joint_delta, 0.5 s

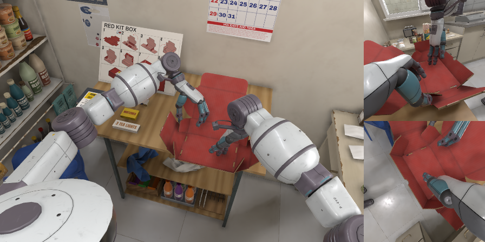R joints 123 55 -82 104 90 -97 21, 667 -283 895, -54 -29 -79, 71 35 -61, 33, tips 72 128 92, 37 174 124, 6 189 126. L joints 116 9 -67 45 113 -92 -45, 850 -75 896, -41 -5 -91, -1 100 -5, 57, tips 21 -19 153, 30 -97 154, 6 -97 154. Torso joints 293. Base. Camera 75 -253 1720, 67 18 -72, 28 -96 2

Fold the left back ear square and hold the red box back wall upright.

R498481487470518466490496t501501499i500503496m501493509 L511532457599438554677501t500501500i500499500m500500500 B500500500
